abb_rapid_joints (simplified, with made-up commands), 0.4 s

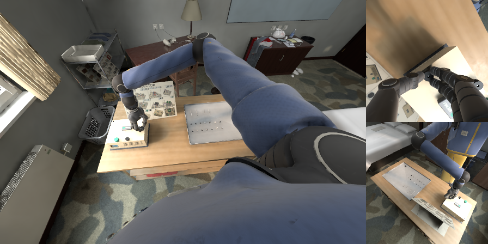R joints 87 18 -107 98 -73 -6 49, 712 13 921, 1 -1 -100, -51 86 -1, 11, tips 0 -17 176, 15 16 177, -15 17 178. Torso joints 841. Base. Head -26 53. Camera 126 -36 1649, 54 -26 -80, -43 -90 0
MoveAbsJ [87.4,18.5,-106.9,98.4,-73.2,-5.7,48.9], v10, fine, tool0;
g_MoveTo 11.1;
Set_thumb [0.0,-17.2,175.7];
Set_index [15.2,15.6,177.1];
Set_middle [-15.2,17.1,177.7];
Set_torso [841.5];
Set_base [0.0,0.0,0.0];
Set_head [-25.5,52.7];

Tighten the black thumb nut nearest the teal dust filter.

MoveAbsJ [88.6,18.1,-108.2,98.9,-72.2,-4.7,68.2], v20, fine, tool0;
g_MoveTo 0.5;
Set_thumb [0.0,4.0,165.7];
Set_index [15.2,2.4,171.4];
Set_middle [-15.2,1.3,171.5];
Set_torso [839.7];
Set_base [0.1,0.1,0.0];
